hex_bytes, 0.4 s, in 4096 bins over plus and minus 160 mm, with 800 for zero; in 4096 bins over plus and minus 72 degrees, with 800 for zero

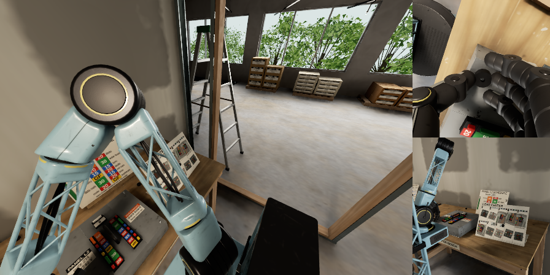R -400 721 60, 0 100 1, -98 0 17, 19, tips 0 -20 176, 30 13 177, 0 23 179, -30 14 177. Base. Camera 835, 0 56 83, 100 0 0

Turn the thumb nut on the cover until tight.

806804800805800CFFF848008008008008008008007EE7F68007F47F3800800800
